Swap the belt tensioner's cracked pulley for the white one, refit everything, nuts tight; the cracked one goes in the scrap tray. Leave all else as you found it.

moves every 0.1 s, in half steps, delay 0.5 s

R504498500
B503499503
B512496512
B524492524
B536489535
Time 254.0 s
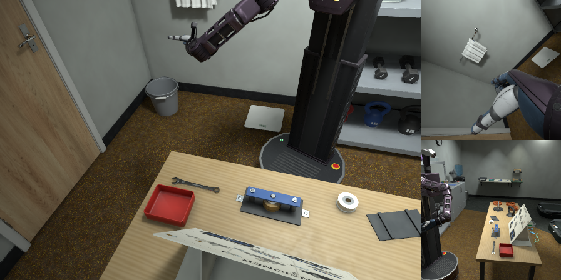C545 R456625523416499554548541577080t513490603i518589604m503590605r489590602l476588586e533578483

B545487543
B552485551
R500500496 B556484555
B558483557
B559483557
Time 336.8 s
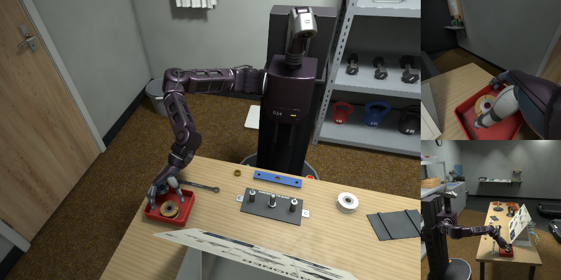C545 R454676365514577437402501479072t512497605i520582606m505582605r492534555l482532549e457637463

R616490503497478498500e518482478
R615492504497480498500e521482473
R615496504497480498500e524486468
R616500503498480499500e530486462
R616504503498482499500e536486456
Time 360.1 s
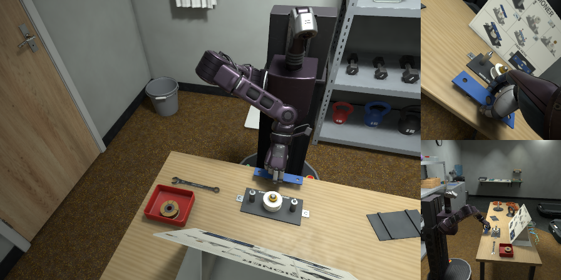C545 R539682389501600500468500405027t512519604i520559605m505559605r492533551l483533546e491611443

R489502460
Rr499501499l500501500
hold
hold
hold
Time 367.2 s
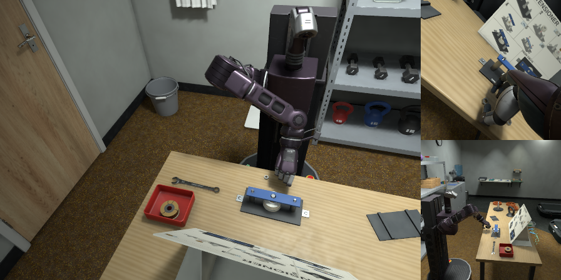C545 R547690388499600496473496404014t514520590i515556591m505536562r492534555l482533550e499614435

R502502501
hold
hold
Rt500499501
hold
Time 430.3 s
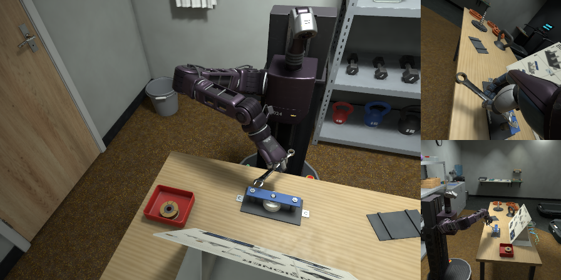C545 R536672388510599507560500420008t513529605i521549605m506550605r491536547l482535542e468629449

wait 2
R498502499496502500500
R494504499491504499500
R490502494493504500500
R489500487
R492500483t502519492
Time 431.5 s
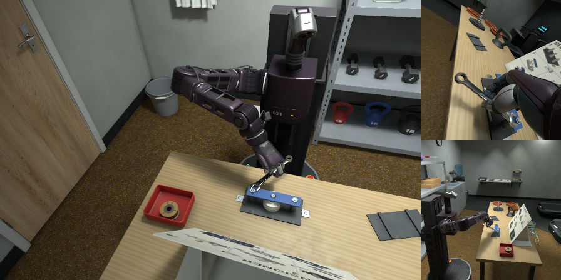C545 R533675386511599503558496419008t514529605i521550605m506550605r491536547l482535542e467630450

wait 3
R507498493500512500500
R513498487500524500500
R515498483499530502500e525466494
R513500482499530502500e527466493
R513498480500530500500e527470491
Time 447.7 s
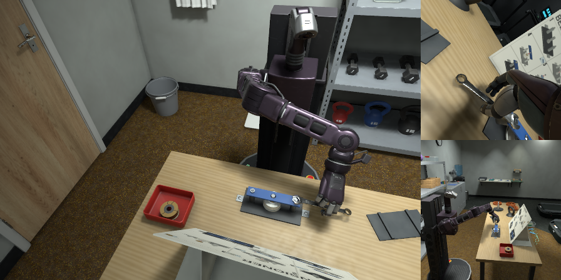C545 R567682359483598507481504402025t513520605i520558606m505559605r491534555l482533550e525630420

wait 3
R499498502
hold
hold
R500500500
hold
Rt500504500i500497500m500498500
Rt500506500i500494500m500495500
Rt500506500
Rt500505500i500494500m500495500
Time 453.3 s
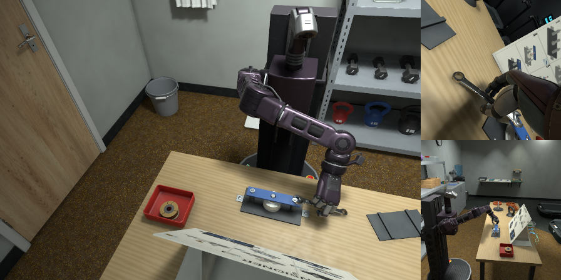C545 R565685360476597506487503401019t513523604i520554606m505555606r492533555l482533550e523631420

Rt500499500i499498499m500494500
Rt500502499i499496498m500498499
Rt500509497i499494498m500498498
Rt501516495i498492498m500497497r500500498l500500498
Rt502518494i498491497m499495497l501500498
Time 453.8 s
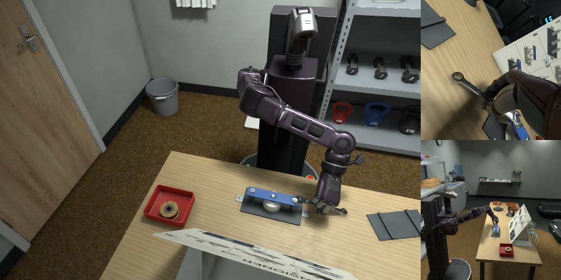C545 R565685360476597506487503401007t513527605i521547607m505547606r492533555l482533550e523631420

Rt502512496i498492497r500500497
Rt501508497l501501498
Rr500500498
Ri498494498r500500498l500500498
Rr500500498l500500498
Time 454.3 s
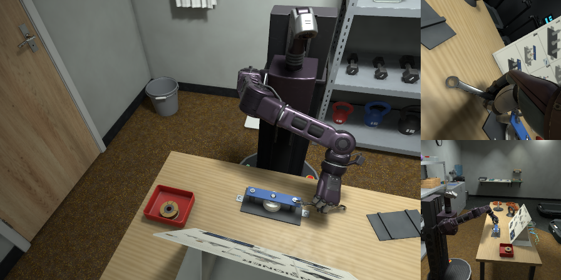C545 R565685360476597506487503401000t513536602i519541605m505543603r492533554l482533548e523631420

Rr500500498
Rt502508497m500496499r500500498l500500498
Rr500501498
Rt502509497l500501498
Ri498494497
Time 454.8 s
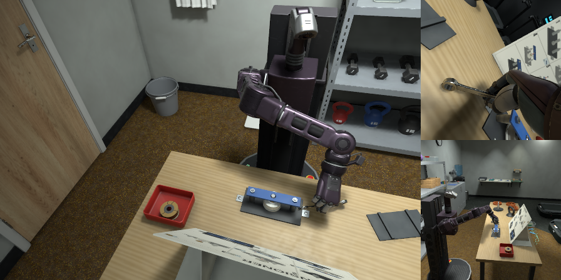C545 R565685360476597506487503401000t512536602i519540605m504542603r492533551l482533546e523631420

Rr500501499
hold
R504498500499496495500i499494498l500501500
R507498500498492492500m500496498r499501499
R507500500499490490500
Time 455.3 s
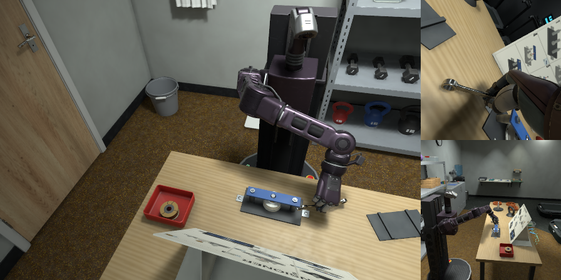C545 R565685360476597506487503401000t512536603i519540605m504541604r492534548l482534543e523631420

R507500500499490490500t502510496i498493497
R508500498499490490500m500495498r500501500
R508500498499490490500e480516495
R509500501499490490500
R507500500499492490500e480520495
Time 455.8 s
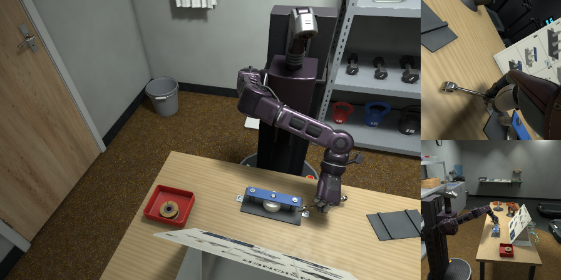C545 R566685360481598505492503400000t512536603i520540605m504541604r491535547l482535543e520632420

R507498500498492492500
R508500498498490492500
R508500498499490490500
R507500500499490490500
R507498500499490490500
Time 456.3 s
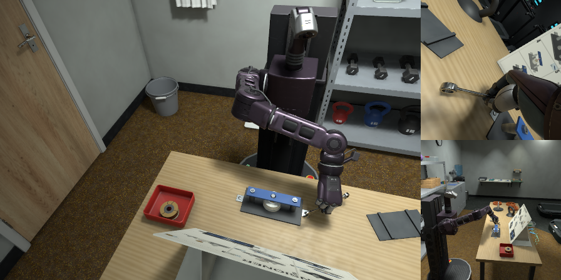C545 R568685359489599503501503400000t512536603i519539604m504541604r492536547l482535543e515635419

R510502499498492492500
R511510497499496495500
R514516497e504524493
R515518498e511530490
R515518498e510528492
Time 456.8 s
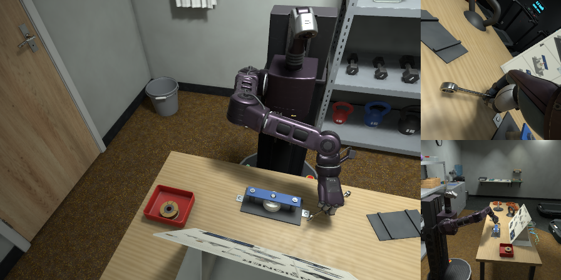C545 R570685358498600501510501401000t512536603i519539604m504541604r492536547l482535543e511638419

Re508512495
hold
hold
hold
hold
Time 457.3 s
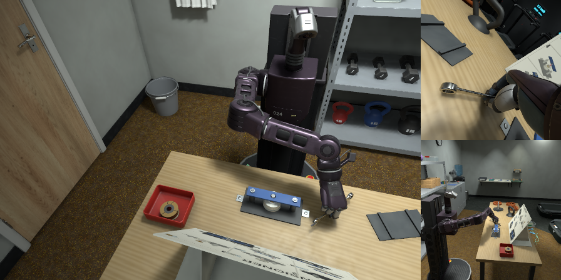C545 R573689357500600500512500401000t512536603i519539604m504541604r492536547l482535543e513644417

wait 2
Rt501507497i499496498m500497498
Rt500502500i500499500m500499500
Rt500498500i500502500m500502500
Rt500496500i500504500m500505500
Rt501484501i500519501m500517501r500500503l500500502
Rm500516501r500498505l500498504
Rt501488501m501515500r500499503l501497504
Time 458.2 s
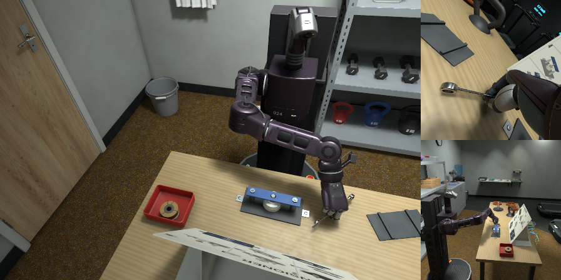C545 R574690357500600500512500401000t512536603i520539604m505541604r492536547l482535543e513644417

Ri500506500m501506500r500498503l501498504
Rm501502500r500498503l500500502
Rm500499500l500500502
Rr500500502
hold
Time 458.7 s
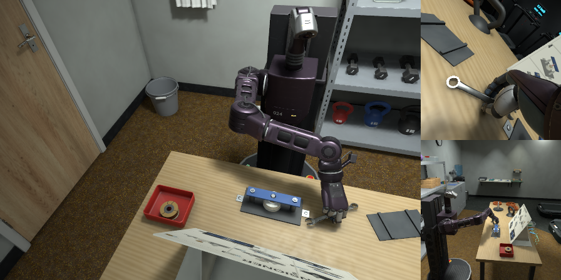C545 R574690357500600500512500401025t513521604i520557606m505559605r492535551l482534546e513644417

Rr500501501l500500501
hold
hold
hold
hold
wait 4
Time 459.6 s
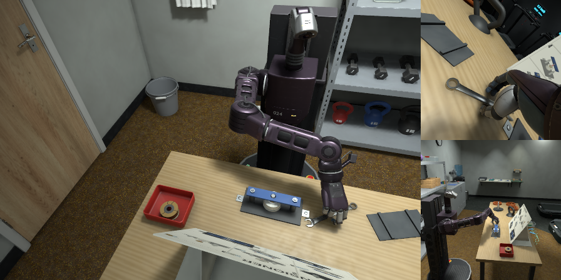C545 R574690357500600500512500401028t513519604i520559606m505560605r492534555l482533550e513644417

hold
hold
R502482501
R502468501
R501474503
R501490503
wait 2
Ri500502500m500499500
Rt500493501i499509501m499493497
Rt500483502i497519501m499482482
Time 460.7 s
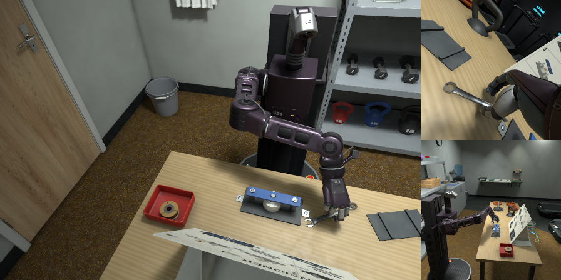C545 R574685357500600500512500401028t513519604i520559606m505560605r492534555l482533550e513641417

Rt500475500i495524499m500477465
Rt500477498i494520497m501484465
Rm501494478
Rm501500490
Rm500501495
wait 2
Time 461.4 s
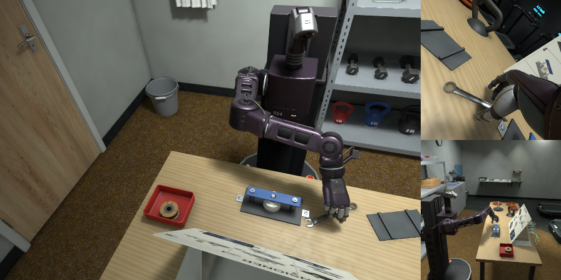C545 R574685357500600500512500401052t513496605i516584606m505536573r492534555l482533550e513641417

hold
R502500501500498500500t500502501i499499501
R499504502500492500500t500509500i499490498
R497510501500486500500t500514495i499484491
R495514501500484500500t500512494i500488492
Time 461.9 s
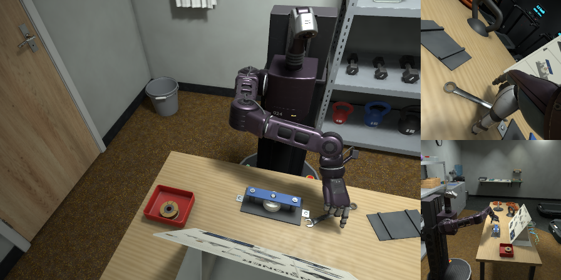C545 R574685357500600500512500401060t513489603i513588604m505537562r492534555l482533550e513641417

R495514501498482499500i501490488
R496514500497482501500i501490494
R497512501499484502500i501490496
R499508502500490500500t499495490i501491499
Rt499500488
Rt500509491i500495500
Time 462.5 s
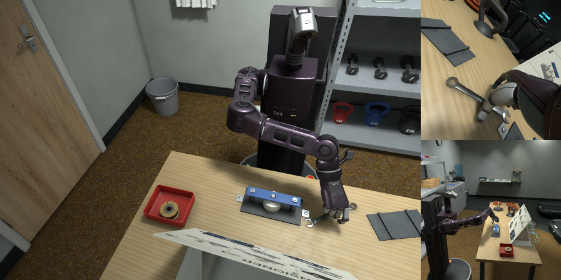C545 R573688357500600500523500403031t517511603i513572596m505537562r492534555l482533550e510644417

Rt501511494i501496500
Rt501509497
Rt501510499i500498500
Rt500500499i500498499
Rt500501500i500499500
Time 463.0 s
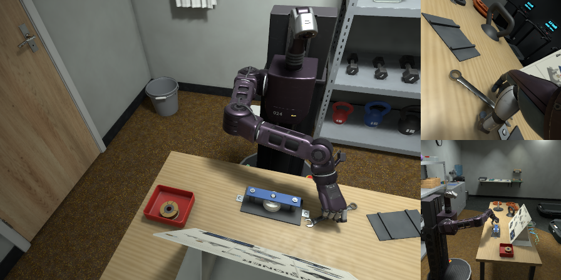C545 R572690357500600499531499405026t513509593i514559592m505537562r492534555l482533550e508646417

Rt500502500
Rt500503500
R502500501t501504500
R502506501500502500500t500502499i500497499
R502514501502502501500t501502500i499500500
R502518501t500501500i500501500
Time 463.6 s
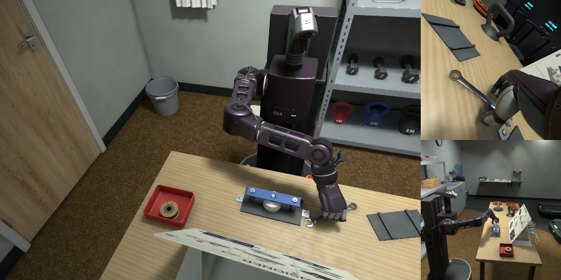C545 R572690357500600499531499405015t514518590i515555591m505537562r492534555l482533550e508646417

R501518503
R501512503
hold
hold
R502498501
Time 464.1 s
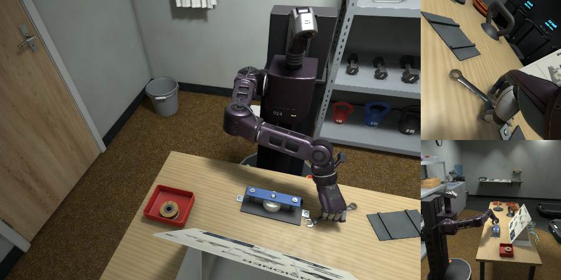C545 R572692357500600500530500405010t514523590i515554591m505537562r492534555l482533550e509647417

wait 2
Rt500505500i500495500
hold
Rt500504500i500495500
Ri501495500
Rt500501500i500499500
R502502501t500499499i500498499
Rt501502498i501496497m500500498r500500498l501500498
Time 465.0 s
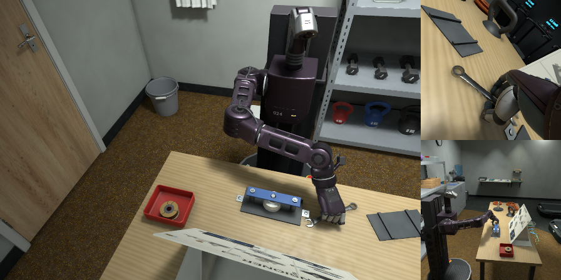C545 R572694357500600500530500405007t514525590i515553592m505537562r492534555l482533550e508648417

R501504503m500500497
R501504503t501504498i501495498r500500497
R501504503m500500497l501500498
R502504501r500500498
Rm500500497r500500498l500500498
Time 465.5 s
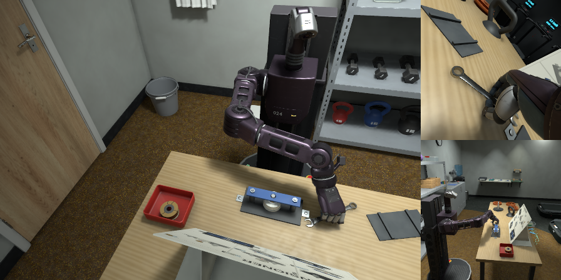C545 R572694357500600500530500405004t514527590i515550591m505537562r492534555l482533550e509648417

Rr500500498l500500498
hold
Rm500500498r500500498l500500498
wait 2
R502488501m500501498r500501499l500501499
R502476501
R502466501
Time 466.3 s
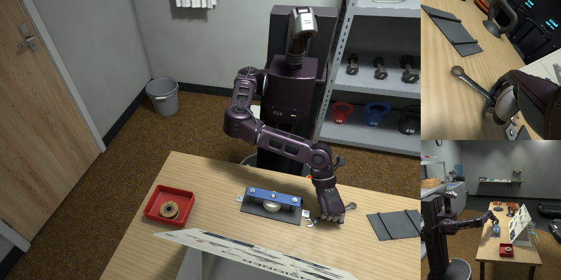C545 R572694357500600500530500405003t515528589i516549591m505537555r492533549l482533544e508648417

R501458503
R495438504500504500500t500505499i500496499r499501500l500501500
R489416507500506500500
R474402512500508500500
R459398517500510500500t501506497i501495498r500501499l500500499e480430530
R443406521500512500500e468420541
